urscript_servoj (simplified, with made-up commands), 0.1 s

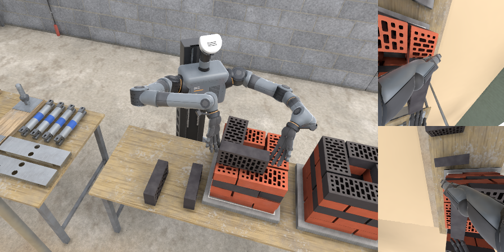R joints 100 74 -71 109 -95 72 46, 588 -95 499, 94 24 -23, -21 -9 -97, 29, tips 58 103 74, 33 143 97, 6 153 101, -23 151 87. L joints 64 62 -41 71 -62 64 -57, 699 131 507, 37 -93 5, -16 -1 99, 28, tips 58 -103 74, 33 -143 96, 6 -153 102, -22 -147 93. Torso joints 558. Base. Camera 1295 -532 1455, -65 24 -72, 30 95 5
right: servoj([1.7426, 1.2906, -1.2362, 1.9015, -1.6568, 1.2542, 0.7989])
right: rq_move(179)
right: set_thumb([0.058, 0.103, 0.074])
right: set_index([0.033, 0.143, 0.097])
right: set_middle([0.006, 0.153, 0.101])
right: set_ring([-0.023, 0.151, 0.087])
left: servoj([1.1188, 1.0804, -0.7164, 1.2442, -1.0844, 1.1157, -1.0035])
left: rq_move(181)
left: set_thumb([0.058, -0.103, 0.074])
left: set_index([0.033, -0.143, 0.096])
left: set_middle([0.006, -0.153, 0.102])
left: set_ring([-0.022, -0.147, 0.093])
set_torso([0.558])
set_base([0.000, 0.000, 0.0000])

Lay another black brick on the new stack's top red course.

right: servoj([1.7310, 1.2965, -1.2269, 1.9418, -1.7166, 1.1904, 0.9428])
right: set_middle([0.006, 0.152, 0.101])
right: set_ring([-0.019, 0.117, 0.118])
left: servoj([1.0803, 1.0749, -0.6964, 1.2966, -1.0348, 1.0797, -0.9211])
left: rq_move(182)
left: set_index([0.033, -0.142, 0.097])
left: set_middle([0.006, -0.152, 0.102])
left: set_ring([-0.019, -0.115, 0.118])
